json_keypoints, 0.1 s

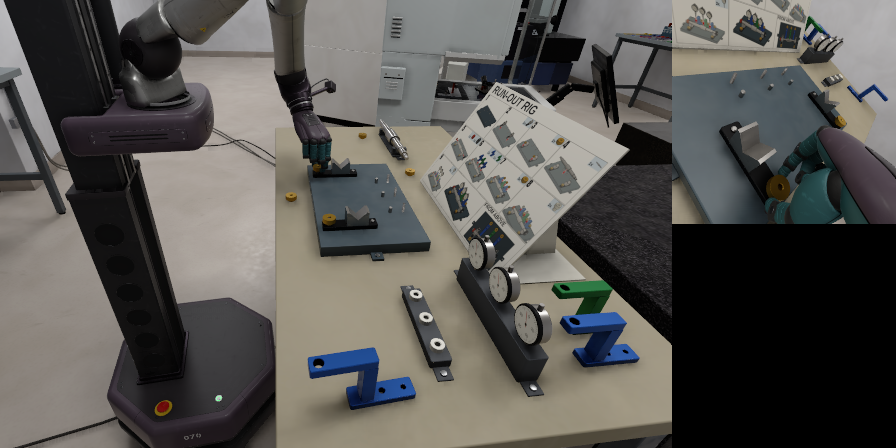R 401 -16 915, 1 0 -100, 35 -94 1, 15, tips 16 25 124, 15 65 126, 6 45 75, -9 41 67, -20 39 60. Base. Camera 236 -910 1331, 20 81 -55, 98 -21 4
{"arm": {"points": [400.2, -15.2, 1034.5, 395.4, 0.6, 914.4, 407.6, -32.2, 914.7], "thumb": [15.7, 24.9, 124.4], "index": [15.1, 65.1, 125.6], "middle": [6.4, 44.7, 75.3], "ring": [-9.4, 40.7, 67.0], "little": [-20.4, 39.2, 60.5]}, "base": [0.0, 0.0, 0.000]}

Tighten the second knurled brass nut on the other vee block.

{"arm": {"points": [400.2, -15.3, 1034.5, 394.7, 2.4, 914.4, 408.1, -33.9, 914.7], "thumb": [10.7, 22.9, 124.4], "index": [20.1, 68.1, 125.6], "middle": [6.4, 44.7, 75.2], "little": [-20.2, 39.2, 60.7]}, "base": [0.0, 0.1, 0.000]}
